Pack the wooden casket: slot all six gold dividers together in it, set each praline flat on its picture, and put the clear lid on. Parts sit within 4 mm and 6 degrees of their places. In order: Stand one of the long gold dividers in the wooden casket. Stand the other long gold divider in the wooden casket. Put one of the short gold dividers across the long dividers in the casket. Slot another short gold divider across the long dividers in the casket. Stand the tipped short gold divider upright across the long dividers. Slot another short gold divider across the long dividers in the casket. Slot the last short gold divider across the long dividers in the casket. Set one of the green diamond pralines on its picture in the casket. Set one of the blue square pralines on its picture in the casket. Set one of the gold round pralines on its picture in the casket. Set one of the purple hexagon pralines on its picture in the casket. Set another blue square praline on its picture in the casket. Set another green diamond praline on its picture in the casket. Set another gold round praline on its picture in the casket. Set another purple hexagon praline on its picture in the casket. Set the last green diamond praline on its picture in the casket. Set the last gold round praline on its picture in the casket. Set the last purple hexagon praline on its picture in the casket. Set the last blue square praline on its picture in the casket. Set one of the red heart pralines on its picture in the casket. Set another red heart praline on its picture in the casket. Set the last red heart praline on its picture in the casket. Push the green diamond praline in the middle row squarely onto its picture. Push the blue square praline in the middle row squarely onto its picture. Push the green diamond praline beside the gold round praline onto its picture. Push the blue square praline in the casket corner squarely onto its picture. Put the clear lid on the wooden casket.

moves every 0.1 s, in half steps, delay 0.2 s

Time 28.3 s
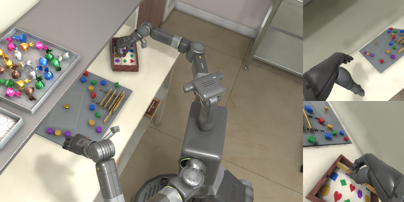C551 R505858620492600504402493484000t515541624i523554625m506553625r490543556l478542551e603817596 L470808430499598518582511444096t515512623i521394624m504394625r487393622l472396602e517813353

R500516502494500501500
R500524500
R502526498
R502522498
R502518498
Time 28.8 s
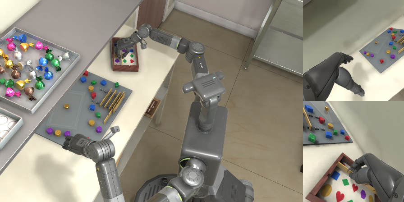C551 R505864621492600500402492485000t515541624i523554625m506553625r490543556l478542551e603818596 L470808430499598518582511444096t515512623i521394624m504394625r487393622l472396602e517813353

R502512498
hold
hold
Rt500509497i499496499m500495498
R500498498t500503499i500499499m500498499
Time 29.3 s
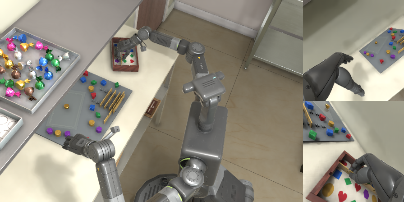C551 R505866620492600500402492485000t515541624i523554625m506553625r490543556l478542551e603819596 L470808430499598518582511444096t515512623i521394624m504394625r487393622l472396602e517813353

Rt500499500i500501500m500501500
Rt500499500i500501500m500501500
R502494498t500498500i500502500m500502500
R502488498t500498500i500503500m500503500
R502478498t500494500i500505500m500506500r500499501l500499501
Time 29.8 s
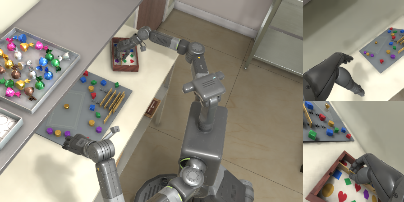C551 R505866620492600500402492485002t515539624i523556625m507555626r490543556l478542551e603819596 L470808430499598518582511444096t515512623i521394624m504394625r487393622l472396602e517813353

R502466496t500495500r500499502l500500503
R501446486500502500500r500498506l500499504
R499432468500506500500r500499504l501497504
R494440436500510500500r500497504l501498505
R491458406500516500500r500498504l500500503
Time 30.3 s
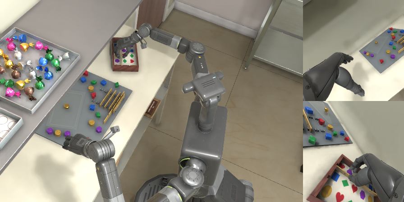C551 R504857618492600500401492486013t515533624i523561625m507561626r490541561l478540555e604817596 L470808430499598518582511444096t515512623i521394624m504394625r487393622l472396602e517813353

R489480379500520500500l500500503
R487492363500522500500
R484498353498524500500r500501501e492492501
R484498351498524500500r500501501
R484496351498524500500r500501501
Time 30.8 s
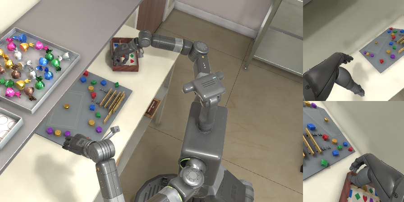C551 R501852590492600502400492502013t515533624i523561625m507561626r490539565l478539559e606816596 L470808430499598518582511444096t515512623i521394624m504394625r487393622l472396602e517813353

R484496351498524500500
R486498353498526500500r500500501
R486500353498526500500e393484478
R486500353498526500500e380478467
R485502357498524500500
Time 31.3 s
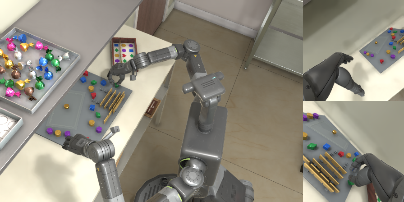C551 R497852553492600503403492523013t515533624i523561625m507561626r490540566l478539559e588813594 L470808430499598518582511444096t515512623i521394624m504394625r487393622l472396602e517813353

R487516365498522500500
R489530386498518500500
R494534418500514500500
R497526448500510500500
R500514476
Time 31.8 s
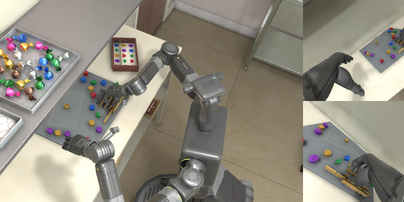C551 R494857523493600504409492540013t515533624i523561625m507561626r490540566l478539559e561813581 L470808430499598518582511444096t515512623i521394624m504394625r487393622l472396602e517812353

hold
hold
hold
hold
hold
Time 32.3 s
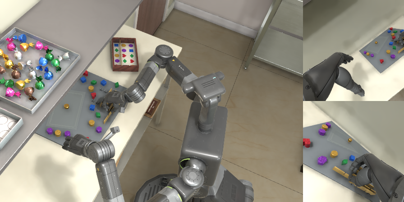C551 R494859520493600504409492541013t515533624i523561625m507561626r490540566l478539559e557814579 L470808430499598518582511444096t515512623i521394624m504394625r487393622l472396602e517812353

hold
R502498504
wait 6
R504510502
R504522502498500500500e505506506
R506530501
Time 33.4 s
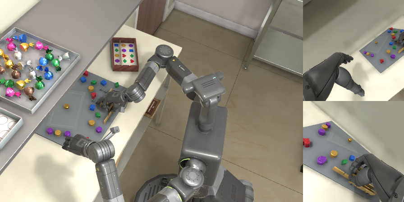C551 R494859521493600504409492541013t515533624i523561625m507561626r490540566l478539559e558814579 L470808430499598518582511444096t515512623i521394624m504394625r487393622l472396602e517812353

R504528502
R502522500
R502514500
R502506500
hold
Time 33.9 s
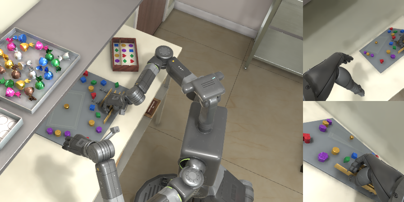C551 R494865521493600503409492541013t515533624i523561625m507561626r490540566l478539559e558817580 L470808430499598518582511444096t515512623i521394624m504394625r487393622l472396602e517813353

hold
hold
Rt500505500i500496501m500494500
hold
Rt500505500i500495500m500494500
Rt500505500i500493500m500494500
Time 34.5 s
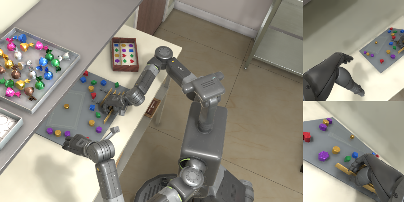C551 R494866521493600503409492541007t515536624i523559626m507557626r490540566l478539559e558817580 L470808430499598518582511444096t515512623i521394624m504394625r487393622l472396602e517813353

Rt500504500i500493500
Rt500502499i500496499m500498499
Rt501506498m499497498r500500499
Rt501511496i499497498m499495497r500500497l501500498
Rt502514495i499496498m499494497
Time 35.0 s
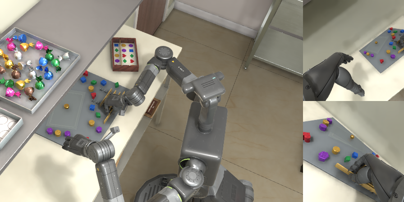C551 R494866521493600503409492541000t515538625i524553626m507553626r490540566l478539559e558817580 L470808430499598518582511444096t515512623i521394624m504394625r487393622l472396602e517813353

Rr500500497l501501497
Rt501513495i498494497m500493496r500500497
Ri498493497r500500497l501500498
Rt501512496r500500497l500500498
hold
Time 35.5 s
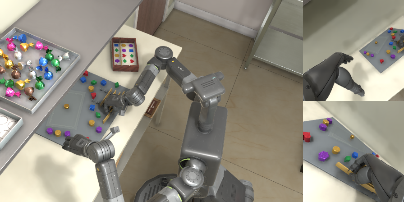C551 R494866521493600503409492541000t515540624i523554625m507553625r490540561l479540556e558817580 L470808430499598518582511444096t515512623i521394624m504394625r487393622l472396602e517813353

R502490502i499494498m499493497r500500497l500500498
R502476502
R502456504r500501498l500501498
R505434506500498500500
R506428522500496500500
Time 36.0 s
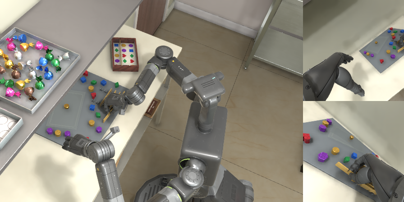C551 R494862521493600503409492541000t515540624i524554625m507553626r491540558l479540553e558815580 L470808430499598518582511444096t515512623i521394624m504394625r487393622l472396602e517813353

R512436543500494502500r499501499l500501499e545472528
R517460571500490500500e572484543
R523480596500486500500e599500553
R527494612500484500500r500502499e616512553
R529500618500484500500e623514547
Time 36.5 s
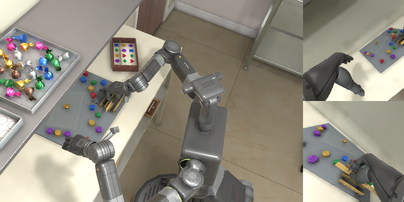C551 R497850534492600503407492535000t515540624i524554625m507553626r490541557l478542551e572810588 L470808430499598518582511444096t515512623i521394624m504394625r487393622l472396602e517813353

R527500618500482500500
R527498616500482500500
R527500618500482500500
R527498616500484502500
R527498620500484502500
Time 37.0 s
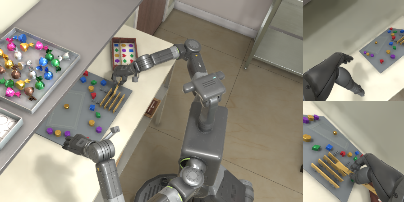C551 R503850563492600501402492520000t515540624i524554625m507553626r490543556l478542551e600814596 L470808430499598518582511444096t515512623i521394624m504394625r487393622l472396602e517812353

R529498620500482502500
R527498618502482500500
R527498616502482500500
R527498618502482500500
R527498616502482500500
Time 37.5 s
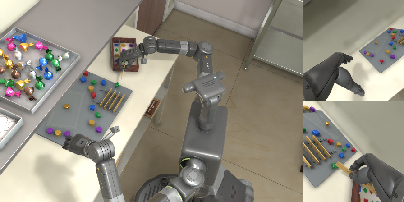C551 R510850592492600500401492506000t515540624i524554625m507553626r490543556l478542551e615816596 L470808430499598518582511444096t515512623i521394624m504394625r487393622l472396602e517812353

R526504610502484500500
R523516600502486500500
R519522579502488500500
R513522551502490500500
R509514527
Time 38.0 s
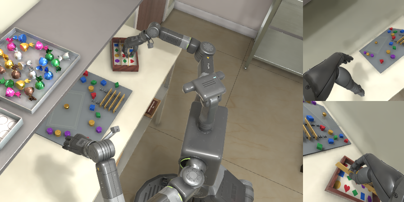C551 R515853618492600499401492494000t515540624i524554625m507553626r490543556l478542551e615816596 L470808430499598518582511444096t515512623i521394624m504394625r487393622l472396602e517812353

R503506512500498500500
hold
hold
R502496496
hold
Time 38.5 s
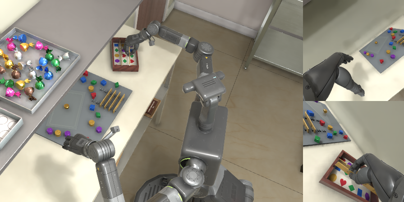C551 R516855622492600498401492491000t515540624i524554625m507553626r490543556l478542551e614817596 L470808430499598518582511444096t515512623i521394624m504394625r487393622l472396602e517812353

hold
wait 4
R502496496
hold
hold
hold
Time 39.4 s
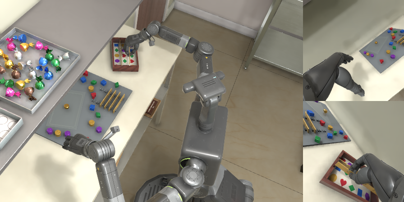C551 R516855622492600499401492491000t515540624i524554625m507553626r490543556l478542551e614817596 L470808430499598518582511444096t515512623i521394624m504394625r487393622l472396602e517812353

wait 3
R502498498504496502500
R500500498508494501500t501513495i499495498m498492496
R500502498508492501500
R500502496508492501500
R502502496
R502502498
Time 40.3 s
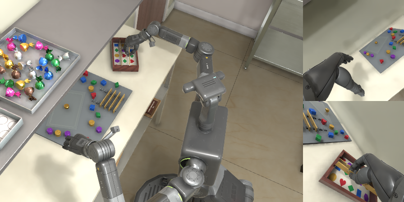C551 R516856622491600503401492486000t515540624i524554626m505552625r490543556l478542551e614817596 L470808430499598518582511444096t515512623i521394624m504394625r487393622l472396602e517812353

R502504498
R500506498
R502506496
R501506494
R502508496498500500500
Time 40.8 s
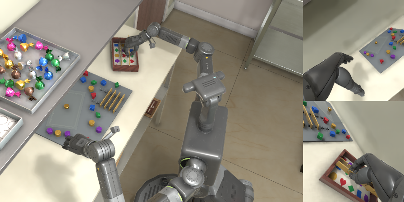C551 R516858622491599504401492485000t515540624i524554625m505552626r490543556l478542551e614817596 L470808430499598518582511444096t515512623i521394624m504394625r487393622l472396602e517812353

R502510500494500501500
R500516502
R500522500
R502526498
R502524498500500500500
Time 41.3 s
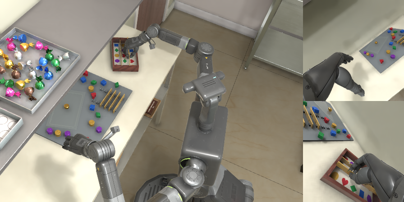C551 R516861622491600501402491485000t515540624i524554625m505552626r490543556l478542551e614818596 L470808430499598518582511444096t515512623i521394624m504394625r487393622l472396602e517812353

R502518498
R500512498
hold
hold
hold
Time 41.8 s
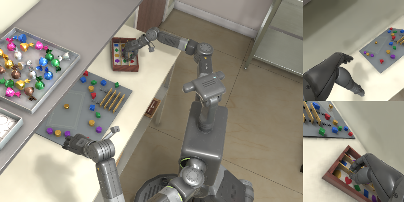C551 R516866622490600501402491485000t515540624i524554625m505552625r490543556l478542551e614818596 L470808430499598518582511444096t515512623i521394624m504394625r487393622l472396602e517812353

R502500498t501510497i499496499m500494497
Rt500503499i500499500m500498499
R502498498t500499500i500501500m500501500
Rt500499500i500501500
R502494500t500498500i500502500m500502500
R502490500t500498500i500503500m500503500
R502480498t500495500i500506500m500507500r500499501l500499501
R500468496i500505500r500497503l500498504
R499448486500502500500m501504500r500498506l500499503
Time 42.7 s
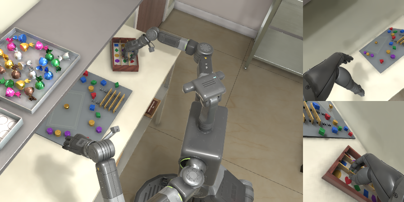C551 R516865622491600501401491485004t515537624i524557626m505556626r490543556l478542551e614818596 L470808430499598518582511444096t515512623i521394624m504394625r487393622l472396602e517812353

R497436470500506502500l501498504
R497444442500512502500r500500503l501499504
R494464414498516504500r500500502l501499504
R489482385498520504500r500500502
R485492367499526506500r500500502
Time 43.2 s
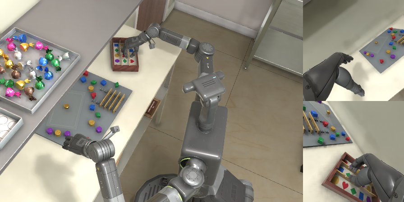C551 R515854614490599502401490491013t515533624i524561626m506561626r490540562l479539557e618817595 L470808430499598518582511444096t515512623i521394624m504394625r487393622l472396602e517812353

R484496355499528506500r500500502l500500501
R484498355499528506500r500500502
R484498353499528506500
R484500353499528506500
R484500355499528506500e408502505
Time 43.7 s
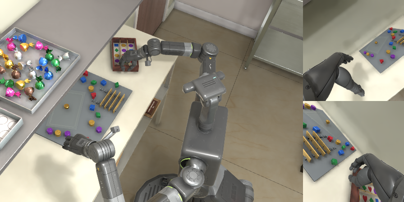C551 R511853578485599504402485515013t515533624i524561626m506561626r490540565l479539559e617817595 L470808430499598518582511444096t515512623i521394624m504394625r487393622l472396602e517812353

R485502359499528506500
R486512373499526506500
R488524389498522504500
R490528419500516502500
R495522450500512502500
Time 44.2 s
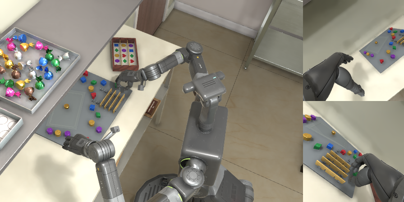C551 R507855548482598507408480534013t515533624i524561626m506561626r490540566l479539559e590819594 L470808430499598518582511444096t515512623i521394624m504394625r487393622l472396602e517812353

R500512478
R503504492
hold
hold
hold
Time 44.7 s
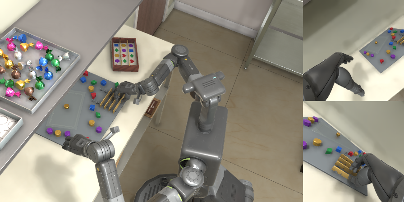C551 R506859539481598509411479540013t515533624i524561626m506561626r490540566l479539559e580822591 L470808430499598518582511444096t515512623i521394624m504394625r487393622l472396602e517812353

hold
hold
R502500502
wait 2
R502498502
hold
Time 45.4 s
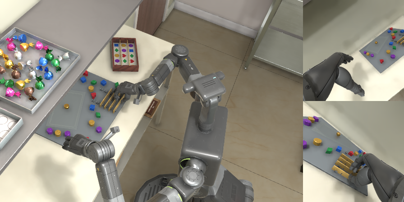C551 R506859539481598509411479540013t515533624i524561626m506561626r490540566l479539559e581822591 L470808430499598518582511444096t515512623i521394624m504394625r487393622l472396602e517812353

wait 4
R500508500
R500520500
R502528500
R502526500e500504498
R502520500
R502512500
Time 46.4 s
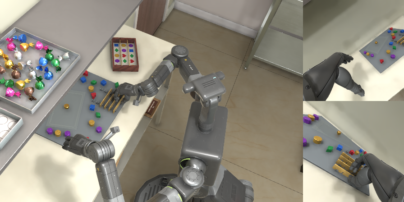C551 R506863539481598508411480540013t515533624i524561626m506561626r490540566l479539559e581824591 L470808430499598518582511444096t515512623i521394624m504394625r487393622l472396602e517812353

hold
hold
hold
R498498500497500492500t500502500i500496500m500497500
R496498502493500487500t500505500i500494500m500494500
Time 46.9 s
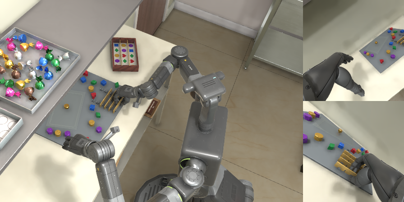C551 R506866539481598508411480540013t515533624i524561626m506561626r490540566l479539559e581824591 L470808430499598518582511444096t515512623i521394624m504394625r487393622l472396602e517812353

R494498503492500483500i500494500
R496500502493500485500t500504500i500494500m500494500
Rt500504500i500494500m500495500
Rt500503500m500499500
R502502500t501505498i499497498m500499498
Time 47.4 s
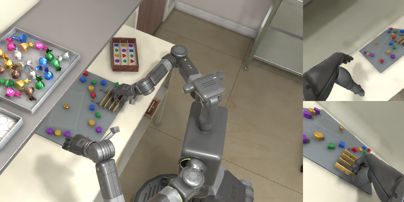C551 R505865539492600504409491541001t515537625i524553626m506553626r490540566l479539559e580822591 L470808430499598518582511444096t515512623i521394624m504394625r487393622l472396602e517812353

R502500500t501510496i498496498m500498498r500500498l500501498
R502488500t502514494i498495497m500495497r500500497l501500497
R502472500t502512496l501501497
R502446504500502500500i499494497r500500497l501501497
R503430510500504500500r500500497
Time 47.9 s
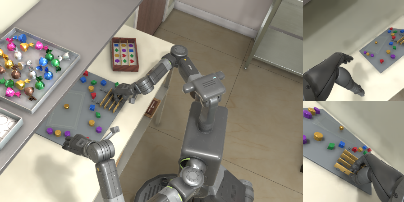C551 R505863539492600503409491541000t515539624i524553625m507553625r490540563l479539557e580822591 L470808430499598518582511444096t515512623i521394624m504394625r487393622l472396602e517812353

R505434532500510500500l500500498
R505450556500518498500t501512496m499494497r500500497l500500498
R506472584500528500500e539484512
R506488604500536500500r500501497l500501498
R507498614500540500500
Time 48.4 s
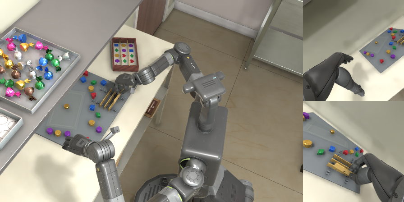C551 R506850552493600504416492554000t515539624i524552625m507553625r490540559l479540553e584816592 L470808430499598518582511444096t515512623i521394624m504394625r487393622l472396602e517812353

R507498616500540500500
R507498618502540500500r499501499l500501499
R509498620502540500500
R509498618500540500500
R507498618500542502500i498495498r500501499l500500499e516496502
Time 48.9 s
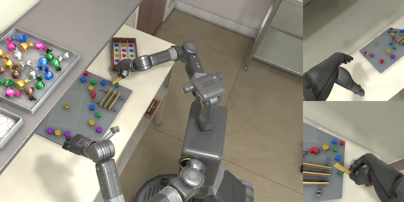C551 R507850581495600506439492579000t515539624i524552625m507553625r490542557l478542552e594817595 L470808430499598518582511444096t515512623i521394624m504394625r487393622l472396602e517812353

R507498618502542502500e508494501
R507496616502540500500
R507498618502540500500
R507500614500540500500
R508510604502536500500
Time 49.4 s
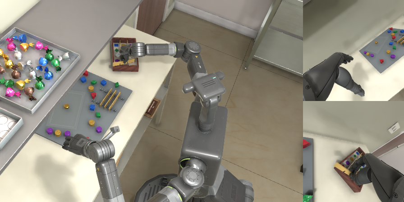C551 R508850608498600507467492594000t515539624i524553625m507553625r490542556l478542551e595816595 L470808430499598518582511444096t515512623i521394624m504394625r487393622l472396602e517812353

R506518590502532500500
R504522564502522500500
R502518540502514502500
R501508516502506502500
R502502504
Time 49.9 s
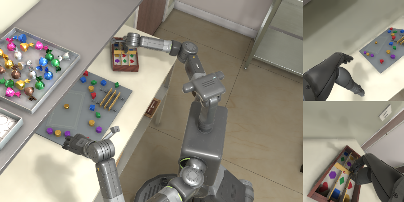C551 R510855628499600508489492599000t515539624i524553625m507553625r490543556l478542551e592818594 L470808430499598518582511444096t515512623i521394624m504394625r487393622l472396602e517812353

hold
R502498498500500500500
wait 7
R502496498
hold
hold
R500496498501500494500
R500494498503502488500
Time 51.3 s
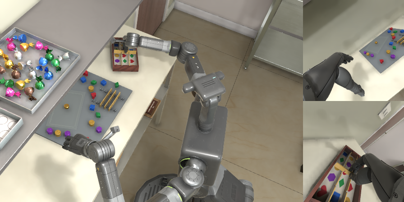C551 R510855628499600508491492599000t515539624i524553625m507553625r490543556l478542551e592818594 L470808430499598518582511444096t515512623i521394624m504394625r487393622l472396602e517812353

R498496496503502488500
R500500498501500492500e488492497
R502504498
R502504500
R500506498t502511496i499495499m499493497r500501500
